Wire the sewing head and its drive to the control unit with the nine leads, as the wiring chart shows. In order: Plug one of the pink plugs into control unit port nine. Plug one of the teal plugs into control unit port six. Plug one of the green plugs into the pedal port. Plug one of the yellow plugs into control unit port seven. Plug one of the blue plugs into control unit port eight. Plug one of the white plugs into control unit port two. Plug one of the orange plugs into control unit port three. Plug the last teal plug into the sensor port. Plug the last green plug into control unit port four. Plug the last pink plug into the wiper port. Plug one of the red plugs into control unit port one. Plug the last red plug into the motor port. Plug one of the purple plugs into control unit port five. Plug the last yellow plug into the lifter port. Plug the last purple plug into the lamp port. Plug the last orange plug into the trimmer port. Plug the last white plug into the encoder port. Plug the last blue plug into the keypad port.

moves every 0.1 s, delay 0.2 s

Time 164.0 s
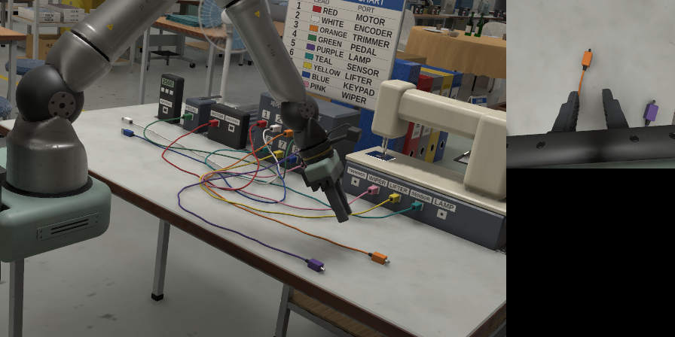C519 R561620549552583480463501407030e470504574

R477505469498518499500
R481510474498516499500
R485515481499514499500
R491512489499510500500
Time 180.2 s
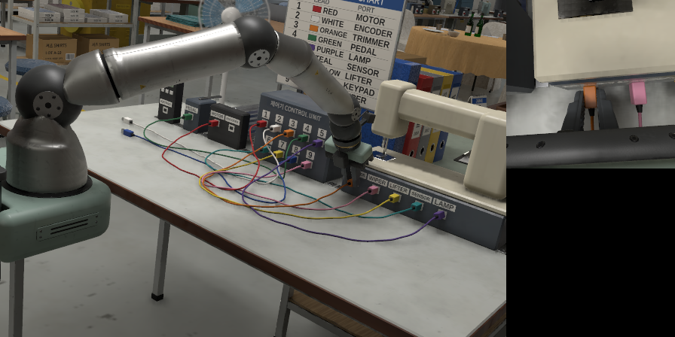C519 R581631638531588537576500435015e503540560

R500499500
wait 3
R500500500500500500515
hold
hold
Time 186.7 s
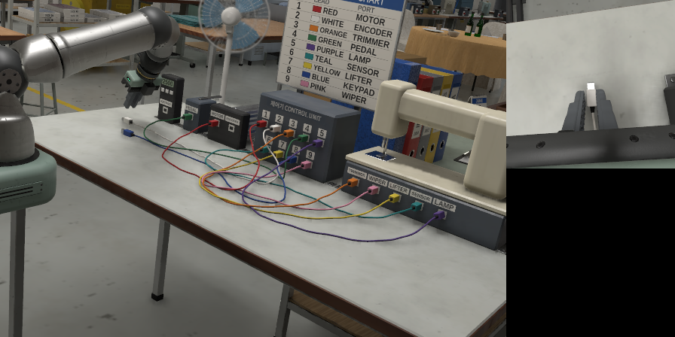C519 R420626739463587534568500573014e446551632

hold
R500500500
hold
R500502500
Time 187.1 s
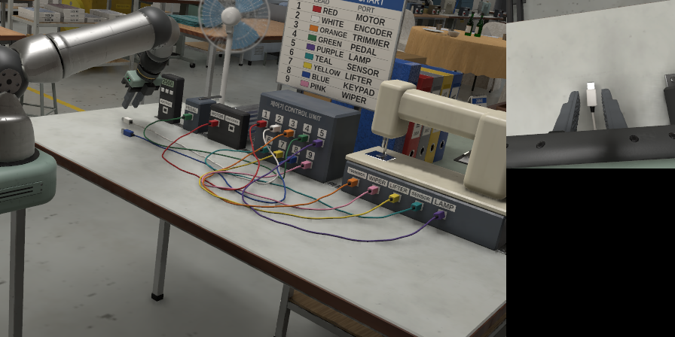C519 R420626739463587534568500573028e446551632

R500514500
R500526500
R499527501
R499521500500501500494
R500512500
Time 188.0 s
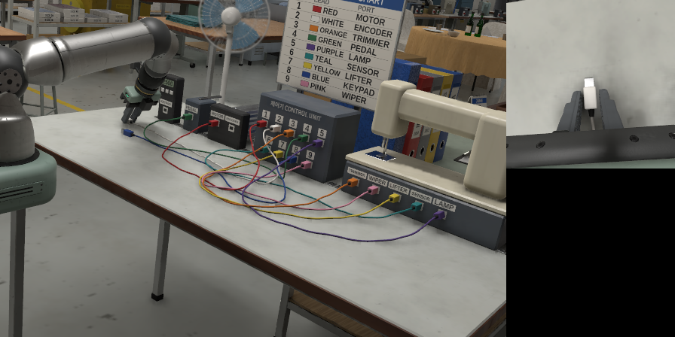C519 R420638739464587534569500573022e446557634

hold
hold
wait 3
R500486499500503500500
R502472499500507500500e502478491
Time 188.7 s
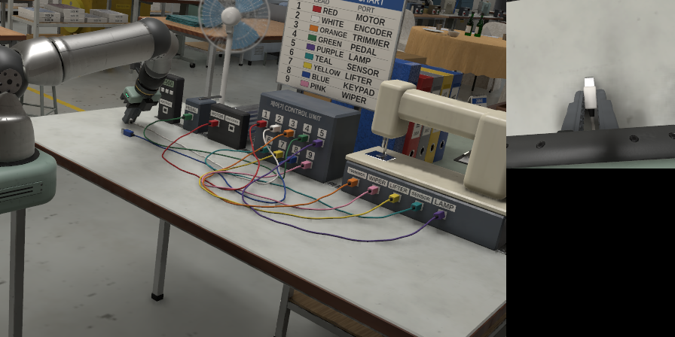C519 R420638739464587534569500573015e446557634

R509467495500512500500
R516472490500516500500
R523478485500518500500
R527485482500518500500
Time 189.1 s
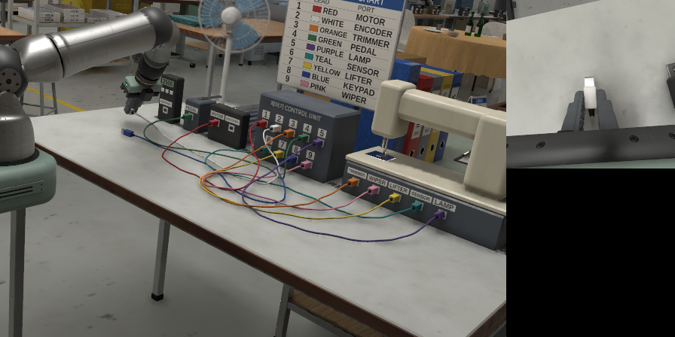C519 R424626737470587540580500560015e447544629

R530491480500518500500
R530494479500518500500
R531497479500518500500
R531498479499518500500
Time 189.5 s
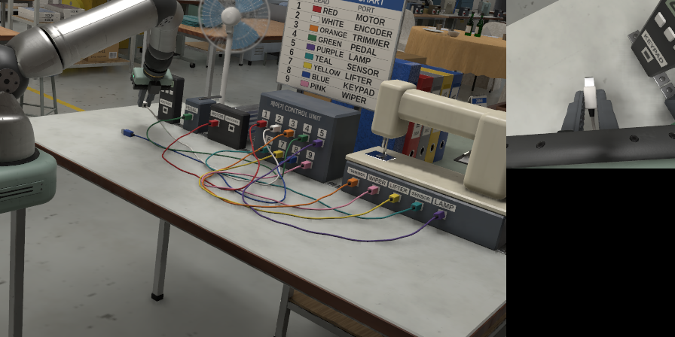C519 R437621729483586547594500535015e448531620

R531497478499517500500
R531497478500518500500
R531497478500518500500
R530497478500518499500
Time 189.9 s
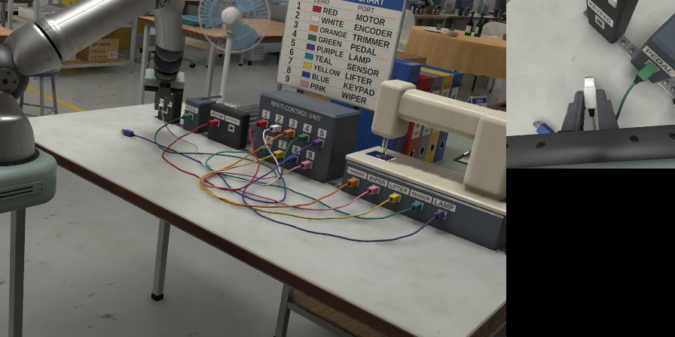C519 R451620720496586550600500507015e446522614

R531497478499518499500
R531497478499518500500
R531498477500518500500
R531498477500518500500
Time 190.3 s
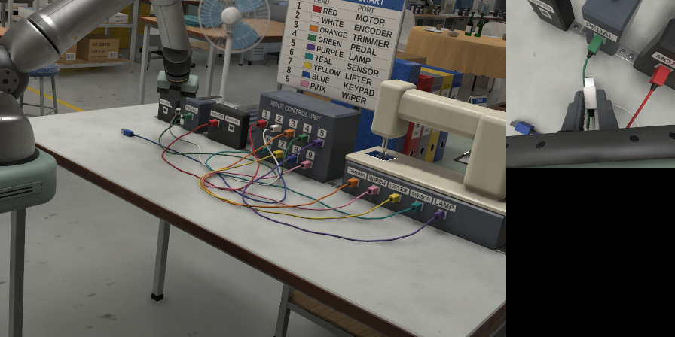C519 R464619712509587549599500483015e441514612

R531499478500518500500
R531500480500518499500e493496502
R532504483499518499500e495501507
R533509488500517500500e496507514
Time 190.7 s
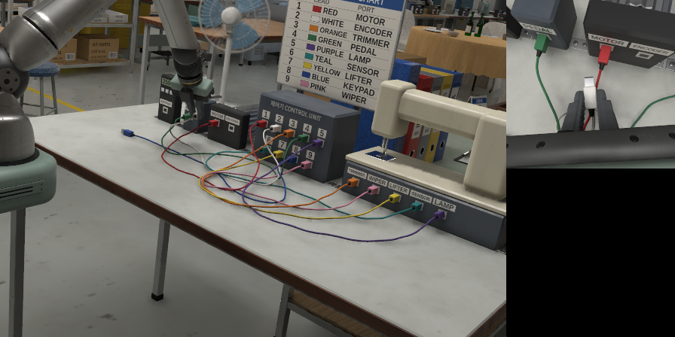C519 R480618702523586544588500453015e437511612

R527516498500513500500
R519520506500509499500
R510513507
R503504503500501500500
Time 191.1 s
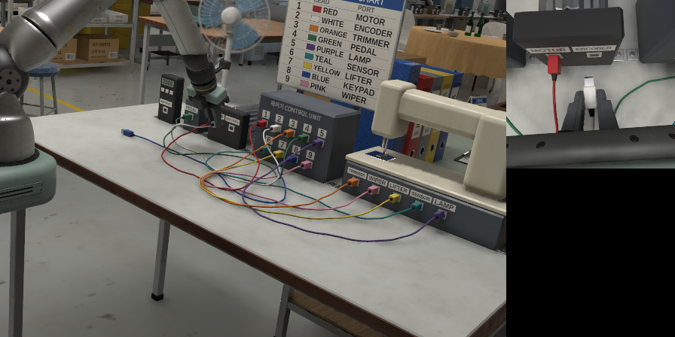C519 R492625701532587538577500436015e436516619

hold
hold
hold
hold
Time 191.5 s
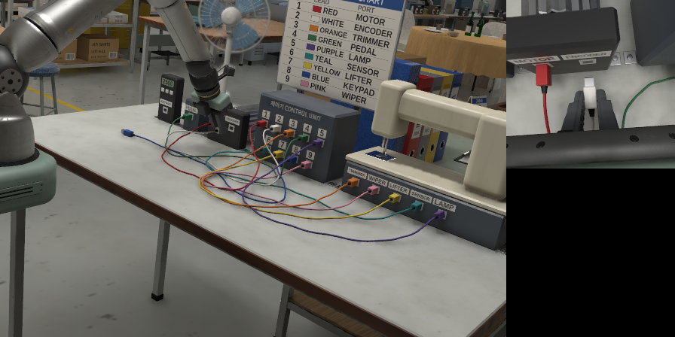C519 R493626702532587538576500435015e436518620

hold
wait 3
R505499505
R509499509
R510500509
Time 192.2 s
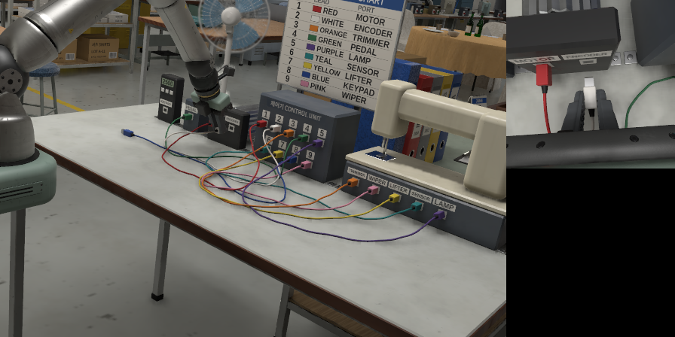C519 R493626702532587538576500435015e437518620

R508500508
R507500509
R507500508
R507499508
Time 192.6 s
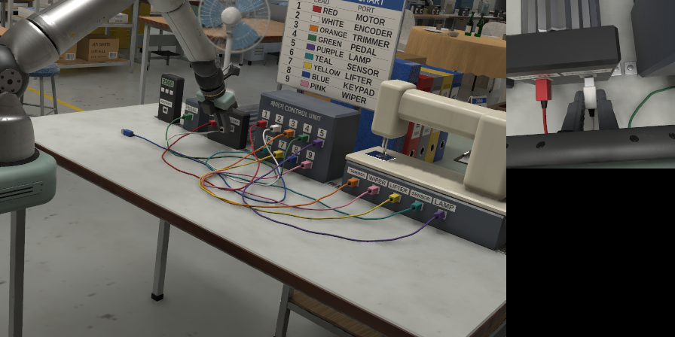C519 R497625707532587538576500435015e439522621

R507500508
R507500508
hold
hold
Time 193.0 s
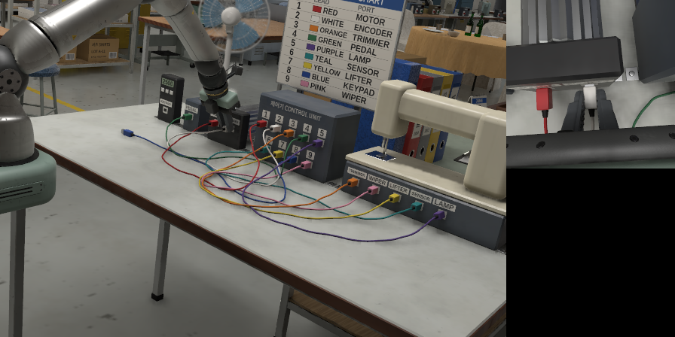C519 R498625708532587537576500435015e441524622

R502500502501500499500
R499500499500500500500
hold
hold
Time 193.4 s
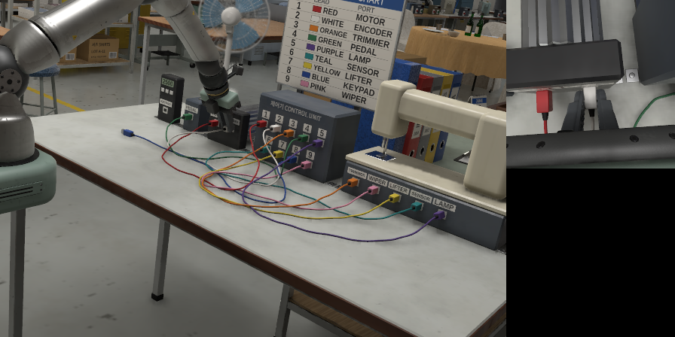C519 R498625708532587537576500435015e440524622

R499500498500500500515
hold
R499499499
hold
R499498500
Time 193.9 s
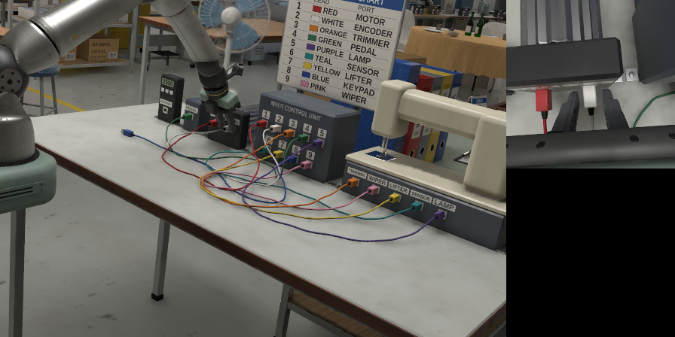C519 R498625708532587537576500435030e440524622

R494488496500498500500
R487479492500496500500
R481480492500491500500
R478487496500485500484
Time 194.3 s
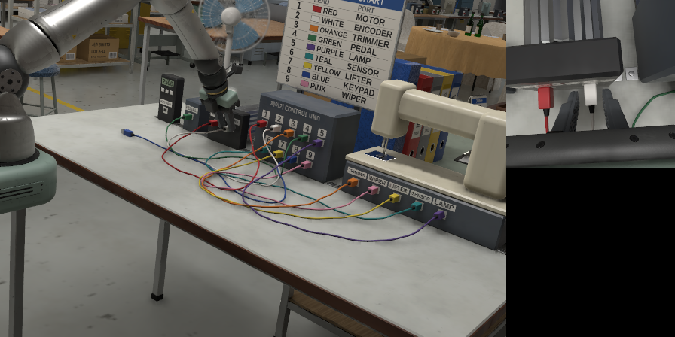C519 R496622707531587538578500437030e439519619

R476492500500482500500
R474495501500482500500
R473499502500482500500
R473501503500482501500
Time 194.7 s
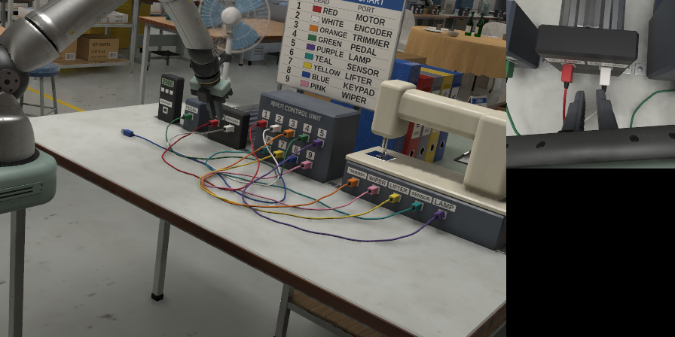C519 R484616705521587545591499459014e442514610

R473502503500482501500
R473502503500482500500
R473502503500482500500
R473503504500482500500
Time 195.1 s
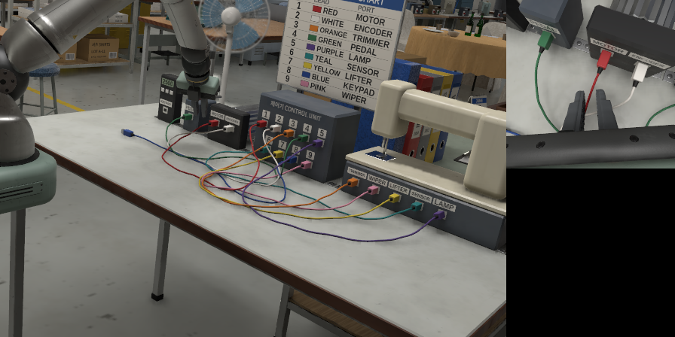C519 R474616705509587548598499482014e447515605

R473504503500482501500
R473503503500482501500
R474503502501482500500
R473502503501483500500
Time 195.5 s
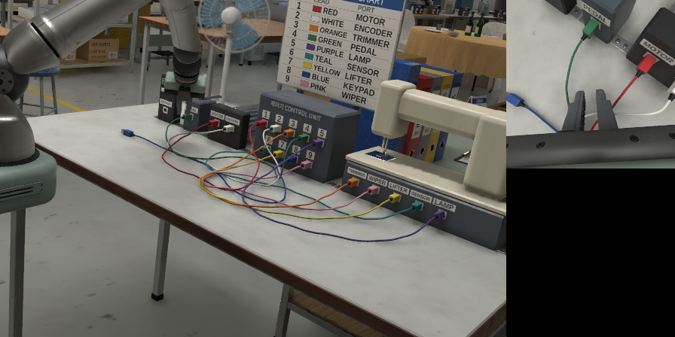C519 R460618706494587549599500514014e452519601

R473502503500482501500
R473503502500482501500e512516498
R474503502500483500500e511516499
R473503502500482500500e509516502
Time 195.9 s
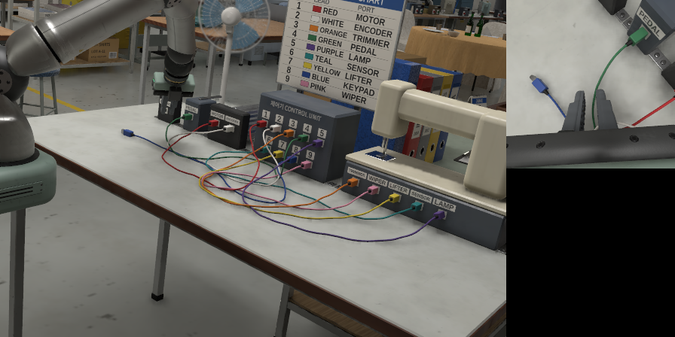C519 R450619707482587546593500537014e457525600

R473504502500482500500
R473504501500482500500
R473505501500482500500
R475507502500483501500
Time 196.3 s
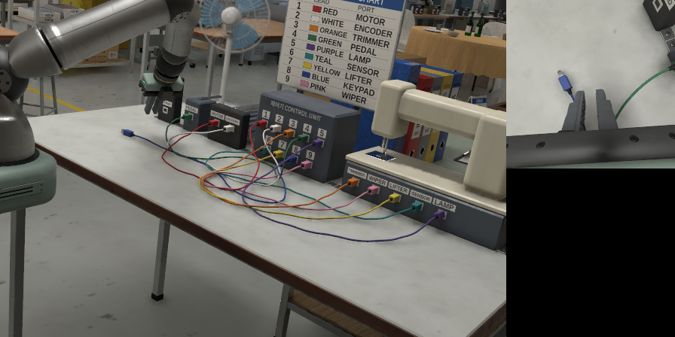C519 R436620707469587538577499564014e460531602

R479512501500482501500
R485515500500483500500
R492511500500490500500
hold
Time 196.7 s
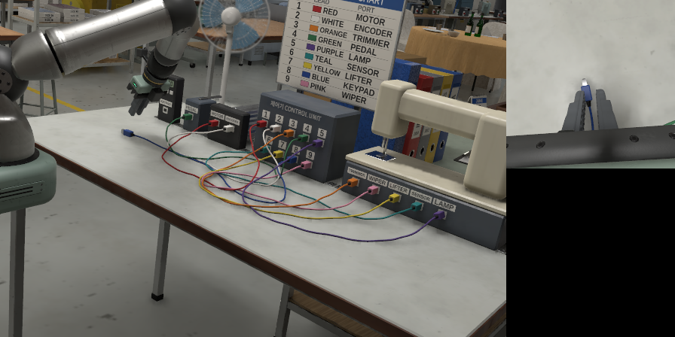C519 R427624707460587530560500580014e462540607

hold
hold
hold
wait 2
R501500499
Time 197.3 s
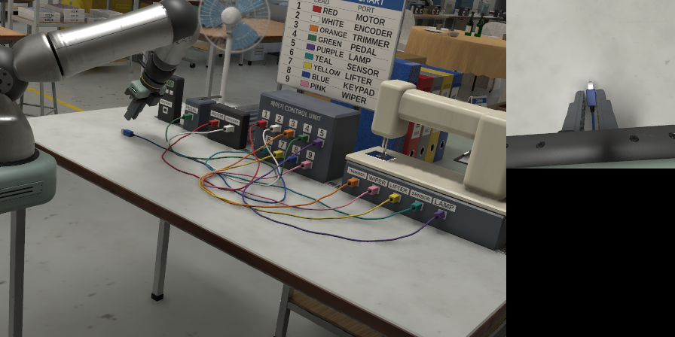C519 R426626707458587528555500583014e462541607

hold
hold
hold
R498508503506500495500
R497515505512500491500
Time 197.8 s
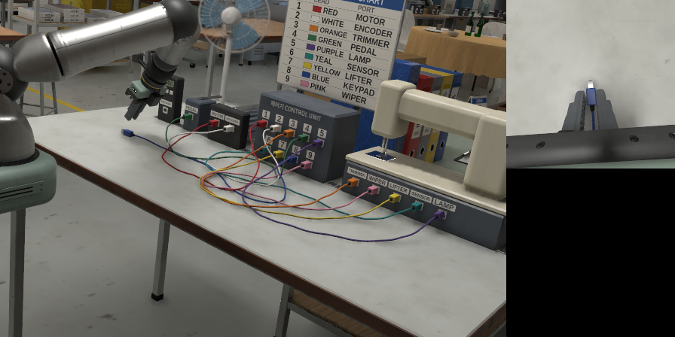C519 R426626706458587528555500583014e462541607

R496517504514500489500
R497516503514501490500
R497511502509500494500
R498506500
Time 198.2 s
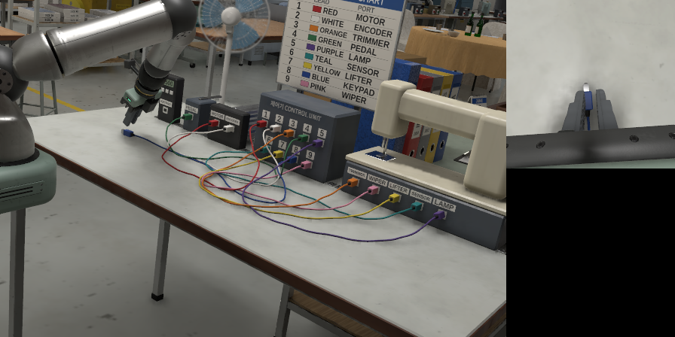C519 R425632708469585543554478581014e460536607

R498504497
R495504493
R493503490
R492502489
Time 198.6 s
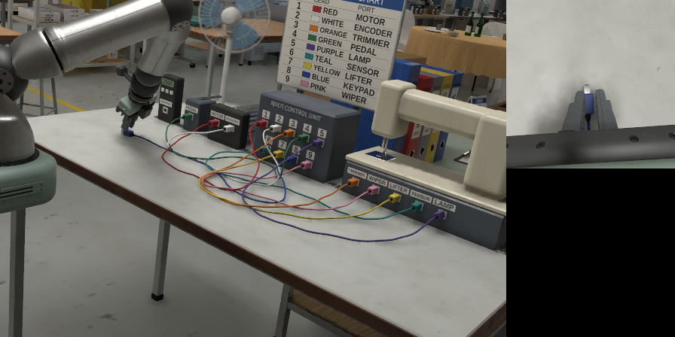C519 R424634707472583548553472580013e459534607

R493502490
R493502491
R496498496
R499494499499500501514
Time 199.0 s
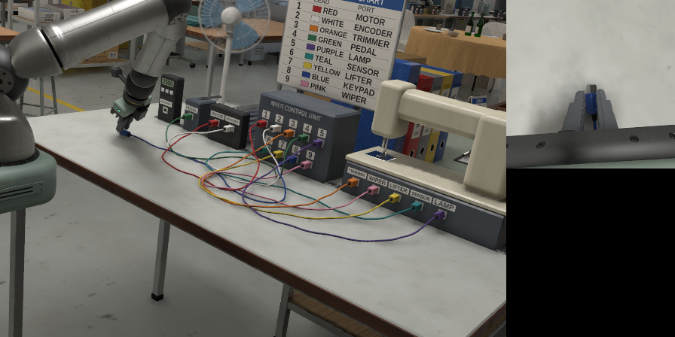C519 R421635702472583548553472580014e457530606

R504493501494500504500
R507494502488500508500e517528494
R508494502485500511500e515531500
R507494501486500511500e509525505
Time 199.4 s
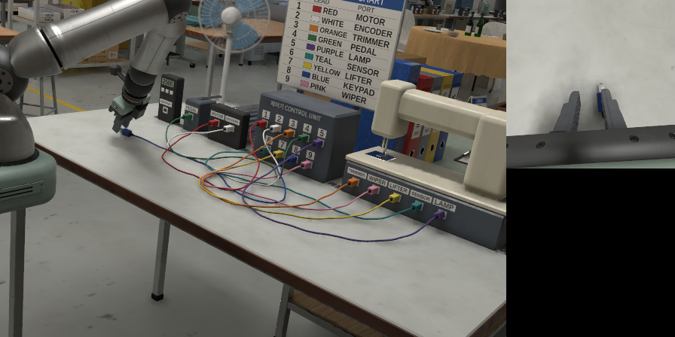C519 R421633703468585542554480582028e461536604

R504496501492500507500
hold
hold
R500500500500500499486
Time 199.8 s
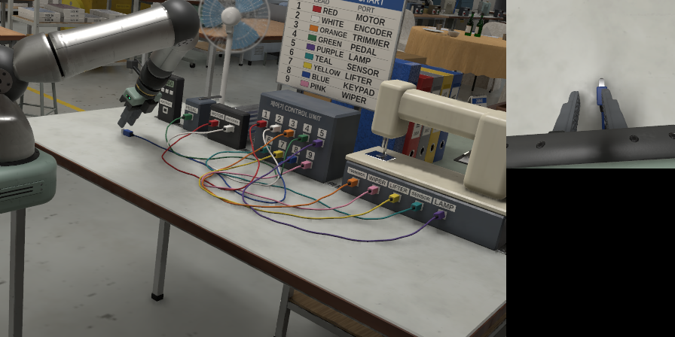C519 R424631703458586528555500583028e463542606

hold
R499500500500500500500
hold
R500500501499500501500
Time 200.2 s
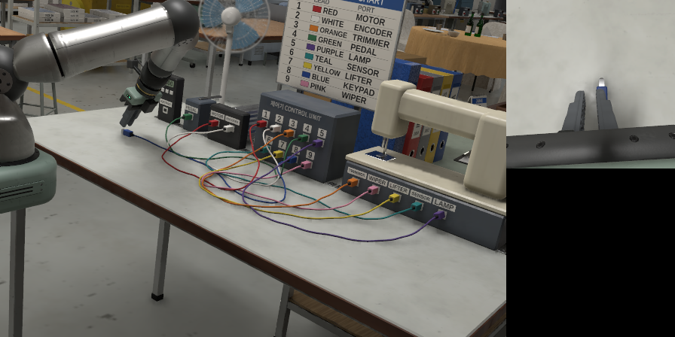C519 R424631703459587528555500583014e463542606

R500503504494502505500
R500506508489503509500
R500508511486504511500
R500507510487504510500
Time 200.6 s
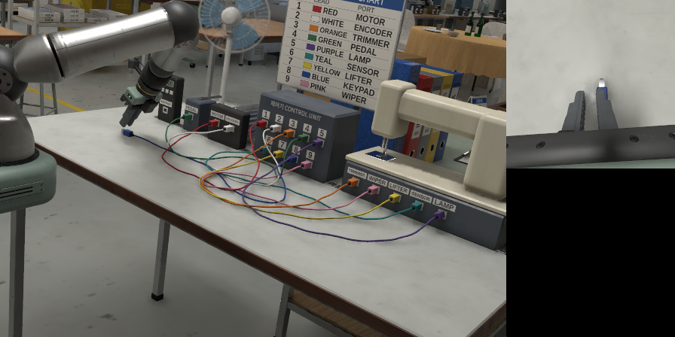C519 R423632704455586523557508582014e462547610

R500506506492502506500
R501505502
R503503503
R505504506
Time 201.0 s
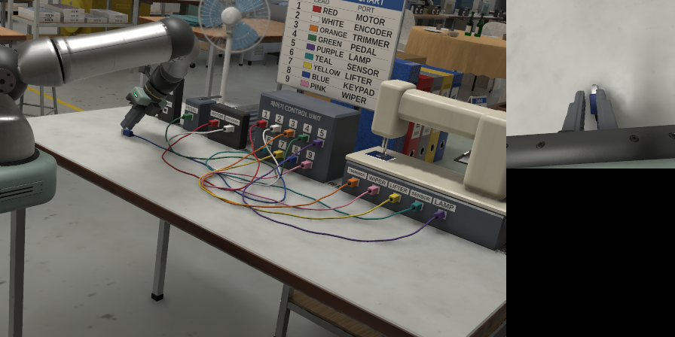C519 R423634708446583511558527577014e460553617

R507503508
R508502509
R508502509
R507502508
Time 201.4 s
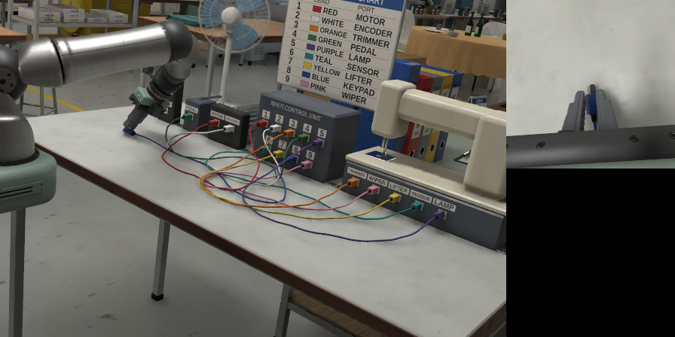C519 R426635711446583511558527577014e459556619

R503498505
R501493502501500499514
R501492497506500495500
R501493493511500490500
